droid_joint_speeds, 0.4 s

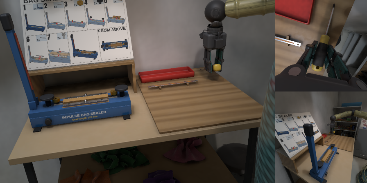R joints 148 80 28 112 -85 -83 64, 599 -551 70, 2 -2 -100, -60 -80 1, 31. Torso joints 534. Base. Camera 80 422 435, 66 -64 -40, -72 -69 -7

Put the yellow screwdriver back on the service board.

[-0.07, 0.01, -0.07, 0.04, -0.05, 0.12, 0.04, 1.00, 0.000, 0.000, 0.000, 0.000]
